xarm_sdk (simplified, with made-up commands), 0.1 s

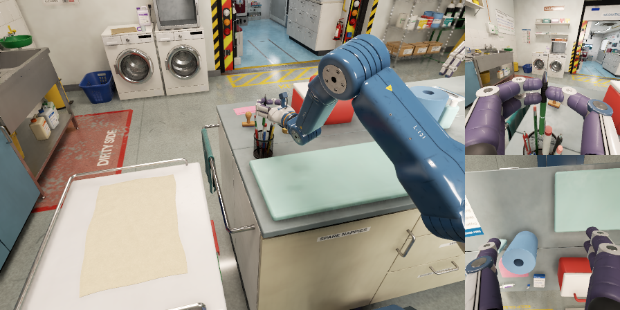R 547 -225 363, 0 0 -100, 0 100 0, 126, tips 0 -75 146, 12 74 147, -12 74 147. L 730 389 243, 97 26 0, 26 -97 0, 4, tips 0 13 129, 12 -8 131, -12 -8 131. Camera -136 678 676, 79 -15 -59, -21 -98 -3
right.set_servo_cartesian([547.0, -225.4, 362.5, -180.0, -0.2, 180.0])
right.set_gripper_position(850)
right.move_thumb(0.0, -74.9, 145.6)
right.move_index(11.5, 73.6, 146.7)
right.move_middle(-11.5, 73.6, 146.7)
left.set_servo_cartesian([730.4, 389.1, 243.4, 50.0, -90.0, 145.0])
left.set_gripper_position(26)
left.move_thumb(0.0, 12.6, 128.6)
left.move_index(11.5, -8.3, 130.9)
left.move_middle(-11.5, -8.2, 131.0)

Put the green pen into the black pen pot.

right.set_servo_cartesian([547.2, -225.3, 362.5, -180.0, -0.1, 180.0])
left.set_servo_cartesian([730.7, 389.5, 216.3, 158.9, -90.0, 36.1])
left.set_gripper_position(0)
left.move_thumb(0.0, 9.5, 126.9)
left.move_index(11.5, -5.9, 130.1)
left.move_middle(-11.5, -4.7, 129.2)
